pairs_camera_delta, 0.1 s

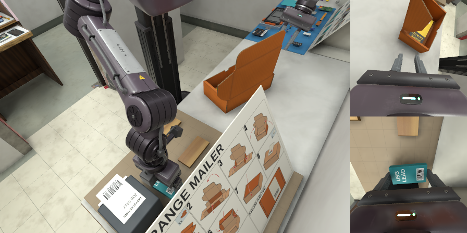R -34 183 596, 12 63 77, 83 37 -43, 94. L 407 -276 818, -39 82 42, -83 -51 22, 32. Base. Camera 627, -11 -63 -77

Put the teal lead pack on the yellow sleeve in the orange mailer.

R: position x=-6 y=-37 z=-32 rotation rx=+0.4 ry=+2.1 rz=+2.5 grip=-2 | L: position x=+0 y=+0 z=+0 rotation rx=-0.1 ry=+0.0 rz=+0.0 grip=-1 | base forward=+0 left=+0 turn_left=+0.0
